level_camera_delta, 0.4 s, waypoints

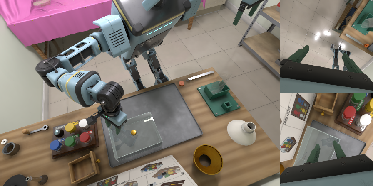R -162 621 212, -15 96 -22, -81 0 58, 44. L 500 488 736, 0 100 0, -83 0 -55, 110. Base. Camera 769, -6 85 53, 100 8 0

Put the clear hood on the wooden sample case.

R566498496494496504500 L500500500500500500500
